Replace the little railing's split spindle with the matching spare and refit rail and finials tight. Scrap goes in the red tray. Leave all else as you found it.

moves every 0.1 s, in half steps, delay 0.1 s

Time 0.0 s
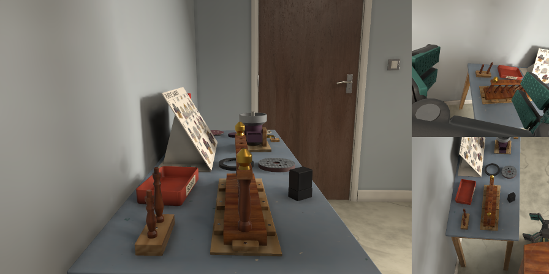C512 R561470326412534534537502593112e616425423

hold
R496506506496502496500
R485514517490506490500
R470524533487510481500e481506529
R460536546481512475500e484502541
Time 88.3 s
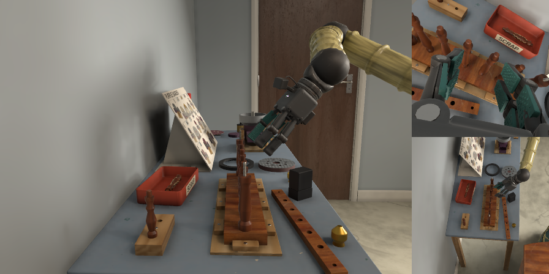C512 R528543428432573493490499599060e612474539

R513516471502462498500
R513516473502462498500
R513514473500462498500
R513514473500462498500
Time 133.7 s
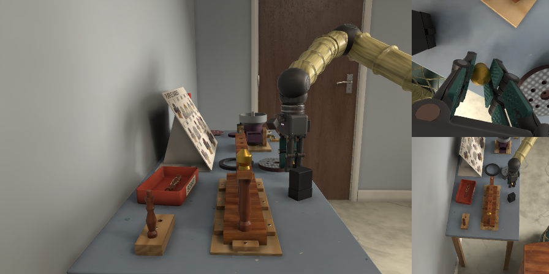C512 R552563461499600500474500597024e628473548

R442412493500466500500
R442410493500464500500
R442410495502464500500
R440412493502466500500
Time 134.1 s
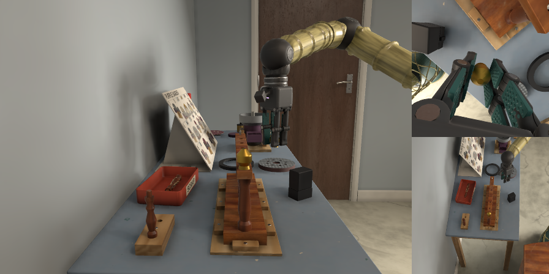C512 R541546460500600500452500588024e625469545

R442414493500466500500
R446426495500464500500
R448446496500464502500
R448486496500466502500
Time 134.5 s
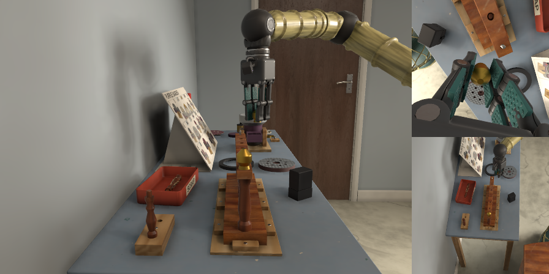C512 R529529459500600500430501572024e620465538

R448520494502466500500
R458536496502470500500
R472532497500478502500
R488516499500488502500
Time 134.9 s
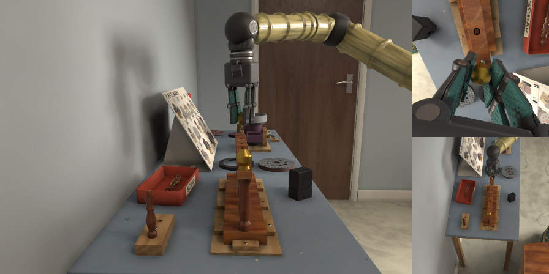C512 R519532458501600500415500553024e612467534

R498504500
hold
hold
hold
hold
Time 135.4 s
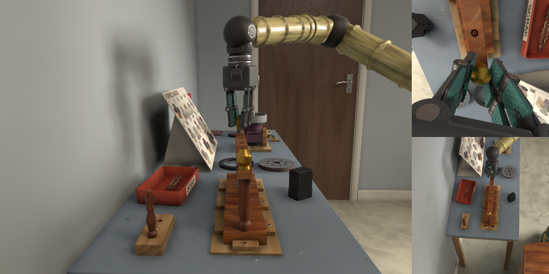C512 R518534458500600500414500550024e611469534

R500502498
R500506498
R502508498
R502508498
R500510500
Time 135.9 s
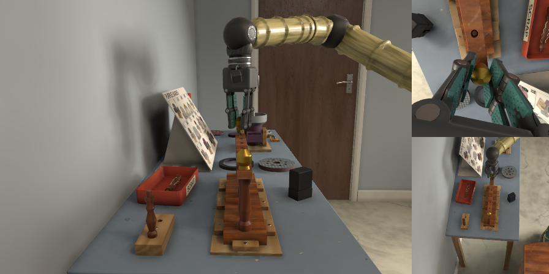C512 R518535458500600500414500550024e610469534

R500510500e496512506
R500510500e496512506
R500510500e498506502
R500506500
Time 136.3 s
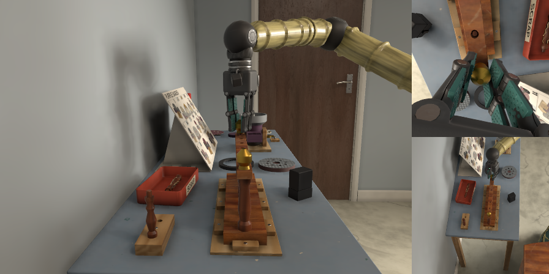C512 R518537458500600500414500550024e610471535

R500504500500500500500
hold
hold
R500504500500514500500
R500504500500530500500
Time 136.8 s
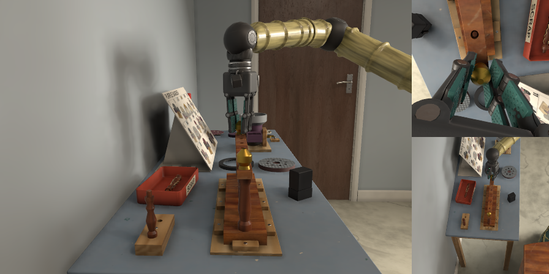C512 R518538458500600500414500550024e610471535

R500504500500548500500
R500504500500564500500
R500502500500584500500
R500502500500598500500
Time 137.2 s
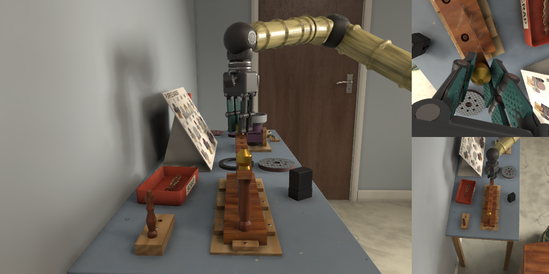C512 R518538457500600500442500581024e611466532

R500502500500606500500
R500502500500608500500
R500502502500606502500
R500502502500604502500
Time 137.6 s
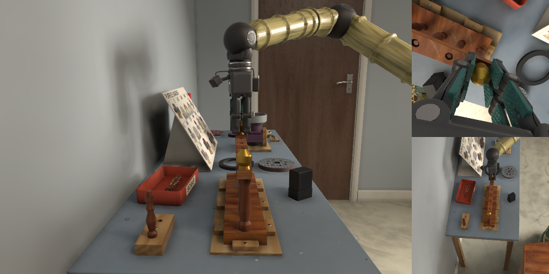C512 R518538457500600500508500600024e613460528

R500502502500606500500
R500502502500606500500
R500502502500606500500
R500502502500606500500
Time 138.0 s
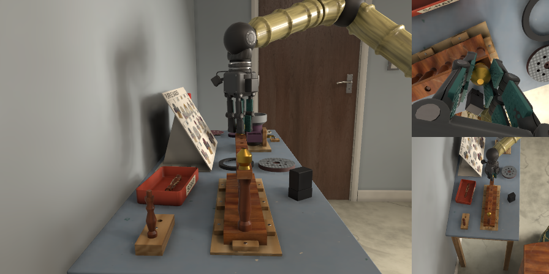C512 R518538457500600499583500556024e616448519

R500502502502604500500
R500502504502604500500
R500500504502608500500
R500500504502600500512
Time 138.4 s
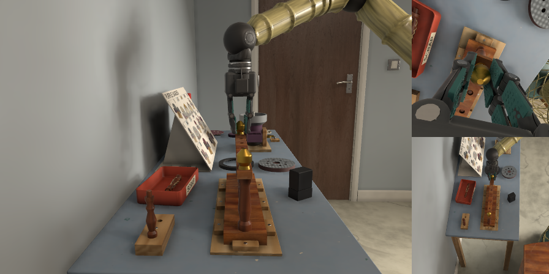C512 R518538457500600499599500490024e618441511

R500500504502560500500
R500500504502512500500
R500500500502456500500
R502500498500412500500
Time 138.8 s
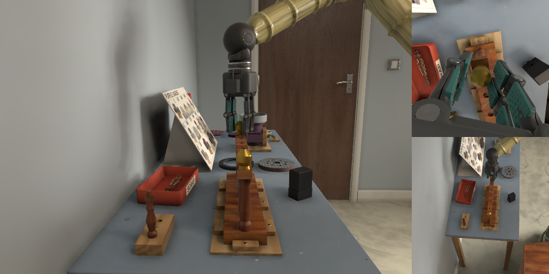C512 R518538458500600500585500447036e620435503

R500500498500392500500
R500502500500388500500
R500500498500390500500
R500500498500392500500
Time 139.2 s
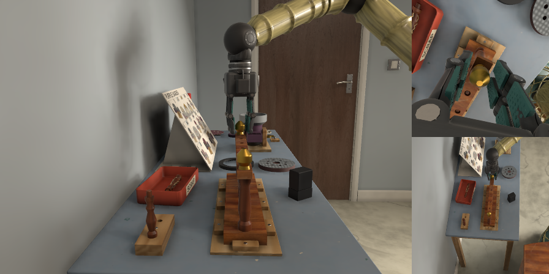C512 R518538457500600500596500529036e617447518

R500500498502390498500
R500500498502390498500
R500500498500390500500
R500500500500392500500
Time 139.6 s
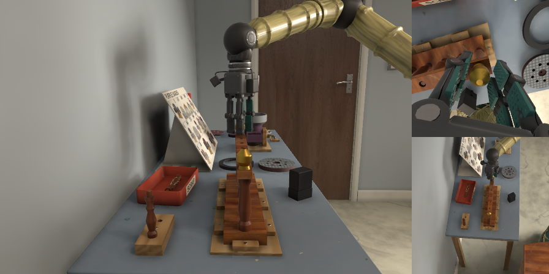C512 R518538457500600501552499585036e614455524

R500500500500392498500
R500502498500394498500
R500502498500396500500
R500500498500396500500
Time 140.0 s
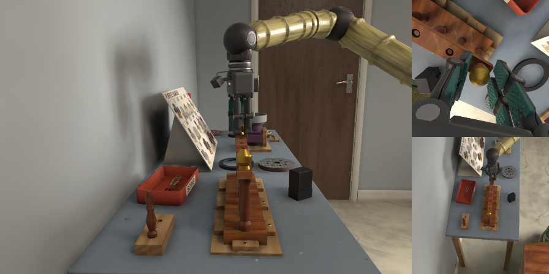C512 R518538458500600500464500593036e611466532

R500498498500396498500
R500500498500396498500
R500500498500396500500
R500500498500396500500
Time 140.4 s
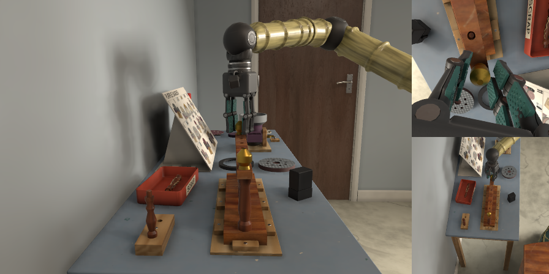C512 R518538458500600500413500549036e609471535

R500500498500396500500
R500500498500394500500
R502500500500394498500
R500500500502396498500
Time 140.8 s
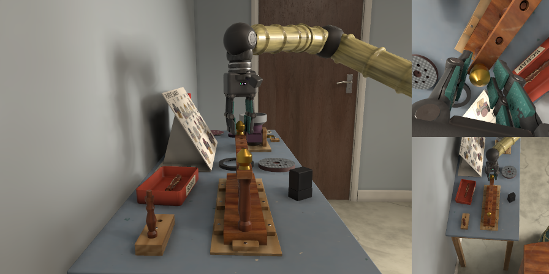C512 R518538457500600500404500471036e607478538

R500500498500396500500
R500500498500396500500
R500500498500396500500
R500500498500396500500
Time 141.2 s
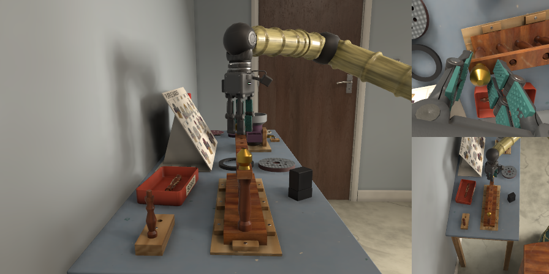C512 R518538458500600500453500412036e606483539

R500500498502396500500e490528508
R500500500502396500500
R500502500500406498483
R500500498500442500500
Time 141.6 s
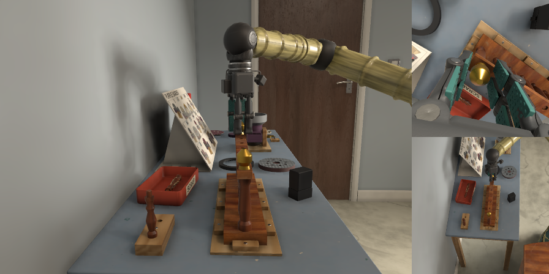C512 R518538458500600500530500405036e604489541

R500498498500480500500
hold
hold
R502498498500500500493
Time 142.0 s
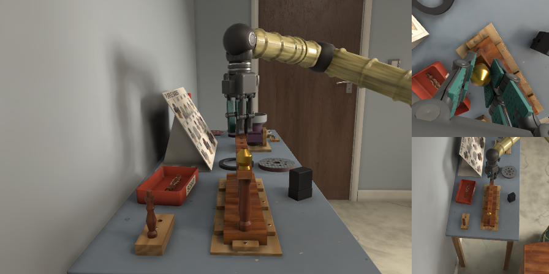C512 R518538458500600500554500416024e603490541

R502498498500500500504
hold
hold
R500498498500544500500
R500498498500590500500
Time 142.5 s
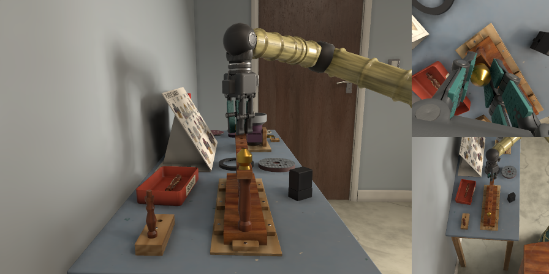C512 R518538458500600500550500414024e603489541

R500498498500604500500
R502498498500604500500
R502498498500606502500
R500498498500604502500
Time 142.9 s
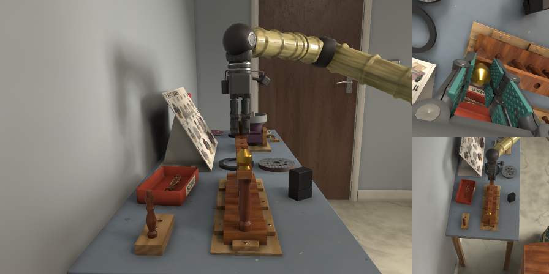C512 R518538458500600500474500403024e605484540

R500498498500604500500e506482494
R500498498500606500500
R500498498500606502500
R500498498500604502500
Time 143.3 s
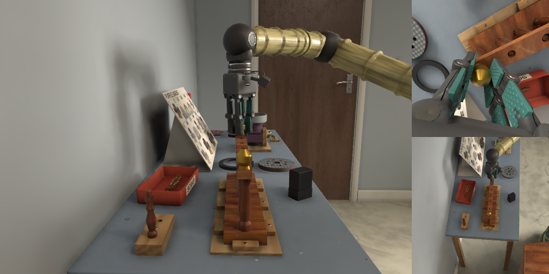C512 R518538458500600500418500443024e606480538

R500498498500604502500
R500498498500604502500
R500498500500606502500
R500498500500606502500
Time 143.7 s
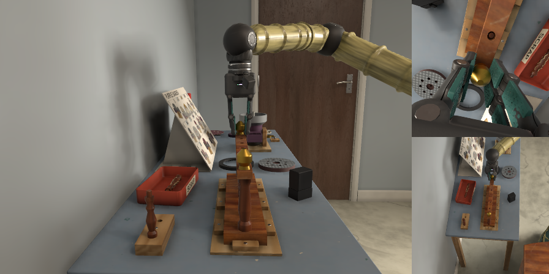C512 R518539458500600500402500518024e608474536

R500498500500604502500
R500498500500604502500
R500498500500606502500
R500498500500606502500
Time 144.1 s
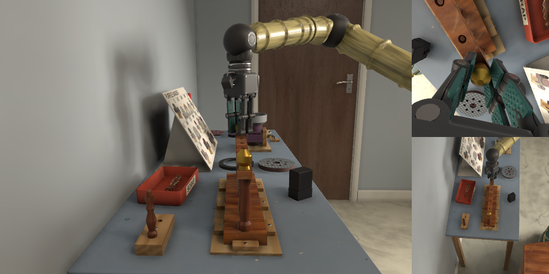C512 R518539457500600500444501583024e611467533

R500498500500606500500
R500498500502606500500
R500498502502608500500e511462473
R500498502500610500500
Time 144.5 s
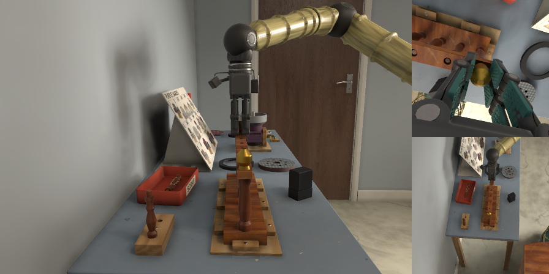C512 R518539457500600500521500598024e613459528

R500498502500610500500
R500498502502610502500
R500498502502610500500
R500498502502612500500
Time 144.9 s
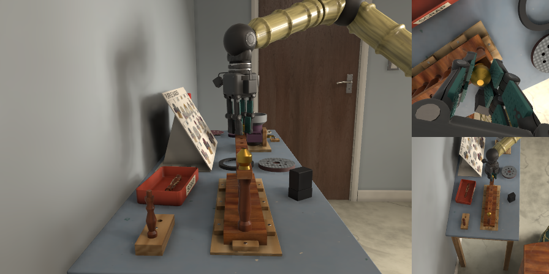C512 R518539457500600500591500541024e616447518

R500498504502610500500
R500498504502608500500
R500498504502600500511
R502496504502558500500
